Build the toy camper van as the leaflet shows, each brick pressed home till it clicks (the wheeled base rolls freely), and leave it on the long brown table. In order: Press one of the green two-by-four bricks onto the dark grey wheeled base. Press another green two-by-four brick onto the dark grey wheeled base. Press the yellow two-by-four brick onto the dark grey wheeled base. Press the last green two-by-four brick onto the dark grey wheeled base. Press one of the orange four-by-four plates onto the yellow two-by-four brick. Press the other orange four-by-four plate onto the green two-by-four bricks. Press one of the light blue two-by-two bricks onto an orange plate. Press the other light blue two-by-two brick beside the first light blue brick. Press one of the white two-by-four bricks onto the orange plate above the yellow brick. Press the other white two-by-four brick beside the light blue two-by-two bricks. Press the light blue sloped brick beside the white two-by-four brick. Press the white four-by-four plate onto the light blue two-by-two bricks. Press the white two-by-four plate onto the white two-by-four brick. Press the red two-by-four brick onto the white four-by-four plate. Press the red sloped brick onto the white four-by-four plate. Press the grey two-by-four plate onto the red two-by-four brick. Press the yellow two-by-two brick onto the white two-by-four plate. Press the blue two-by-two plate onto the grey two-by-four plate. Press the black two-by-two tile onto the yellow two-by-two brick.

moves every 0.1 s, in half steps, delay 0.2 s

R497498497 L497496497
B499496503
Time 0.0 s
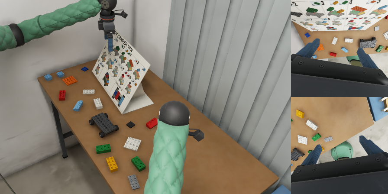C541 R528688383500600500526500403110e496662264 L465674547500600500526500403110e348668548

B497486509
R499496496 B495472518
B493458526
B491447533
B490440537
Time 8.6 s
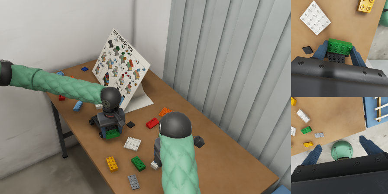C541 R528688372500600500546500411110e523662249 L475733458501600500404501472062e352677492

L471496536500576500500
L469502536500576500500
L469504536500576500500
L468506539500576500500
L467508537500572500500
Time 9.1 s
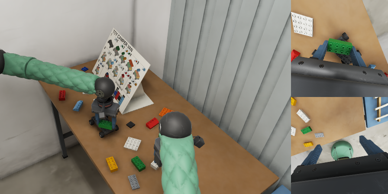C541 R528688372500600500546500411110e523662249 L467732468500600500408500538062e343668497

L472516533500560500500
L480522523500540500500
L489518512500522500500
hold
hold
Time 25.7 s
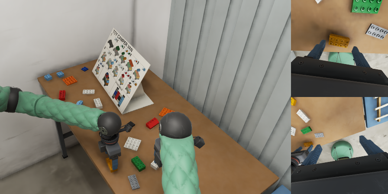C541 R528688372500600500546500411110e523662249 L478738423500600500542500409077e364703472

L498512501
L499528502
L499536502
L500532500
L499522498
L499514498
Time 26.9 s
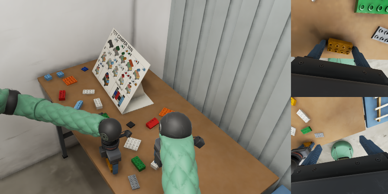C541 R528688372500600500546500411110e523662249 L478747423500600500542500409077e362705470

L499498498500500500460
L500498500500500500490
L500498500500500500490
L498498499500500500490
L498498499
hold
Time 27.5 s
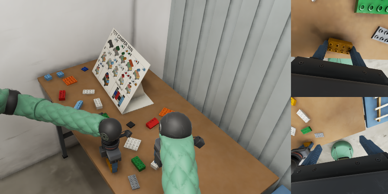C541 R528688372500600500546500411110e523662249 L479747423500600500542500409062e362705470

hold
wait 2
L497470505
L494442514500504500500
L484426544500522500500
L472430575500542500500
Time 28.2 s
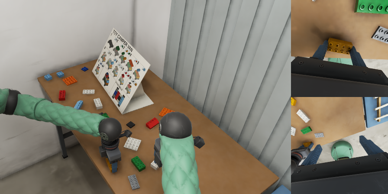C541 R528688372500600500546500411110e523662249 L478746423500600500542500409062e362705471

L465442602500558500500
L461458609500568500500
L461470609500572500500
L464474606500572500500
L464476606500574500500
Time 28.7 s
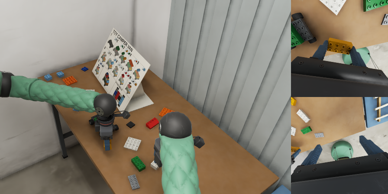C541 R528688372500600500546500411110e523662249 L472731443500600500505500400062e353689485

L464476606500574500500
L461476609502572499500
L463482609502568499500
L466500599502556499500
L472522581500542500500
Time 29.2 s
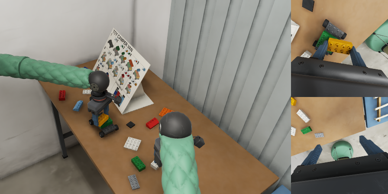C541 R528688372500600500546500411110e523662249 L462725471500600500444500417062e338671495

L481538549500524500500
L492538521
L497524505
hold
hold
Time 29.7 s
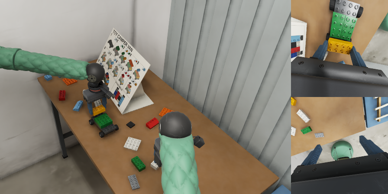C541 R528688372500600500546500411110e523662249 L456732489500600499421500439062e330665497

hold
hold
L499496496
L501496496
hold
hold
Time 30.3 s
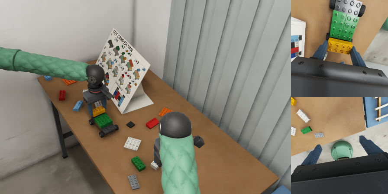C541 R528688372500600500546500411110e523662249 L456732489500600500421500439062e330665497

hold
L496498501
L496500501500502500500
L496504501
L498506499
L499512498
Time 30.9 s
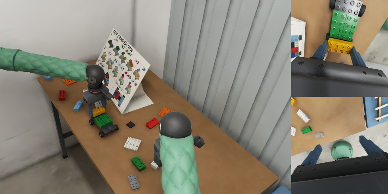C541 R528688372500600500546500411110e523662249 L456733489500600499420500439062e330665497

L499516498
L499516496
L501510496
L501506498e516506499
L501506498
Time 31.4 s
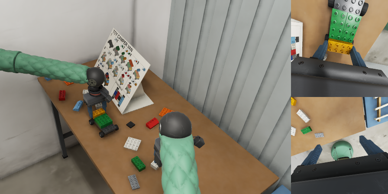C541 R528688372500600500546500411110e523662249 L456737489500600499420500440062e330667497

L502502499
L502502499
L500506500
L500512500
L499516498
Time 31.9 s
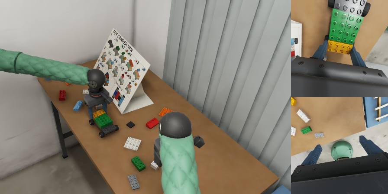C541 R528688372500600500546500411110e523662249 L456738489500600499420500440062e331667497

L498520499
hold
L498514499
L499506496
L499500496
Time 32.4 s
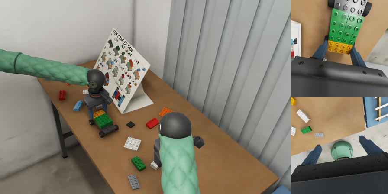C541 R528688372500600500546500411110e523663250 L456739489500600500420500440062e331667497

hold
hold
hold
L499496496
hold
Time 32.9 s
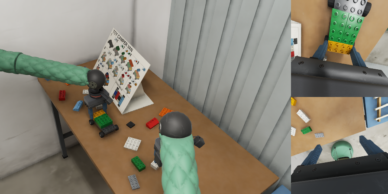C541 R528688372500600500546500411110e523663249 L456739489500600500420500440062e331667497

hold
hold
L498496499500500500514
L498496499500500500511
hold
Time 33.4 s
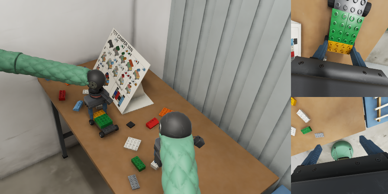C541 R528688372500600500546500411110e523662249 L456739489500600500420500440062e331667497

hold
L499496498500500500504
L501476496
L503448495
L511418486
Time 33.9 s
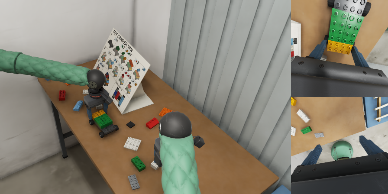C541 R528688372500600500546500411110e523662249 L456739489500600500420500440073e330667497

L519400472
L535404450500488500500
L550426429500470500500
L564462411501450502500
L576488397501434502500
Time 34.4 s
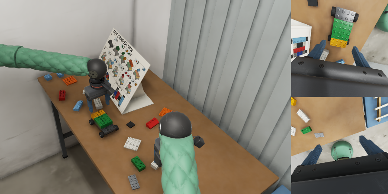C541 R528688372500600500546500411110e523662249 L462719482500600500424500435077e338665498

L581512391500424500500
L575528399500422500500
L573536400500420500500
L571540400500418500500
L571542400500418500500
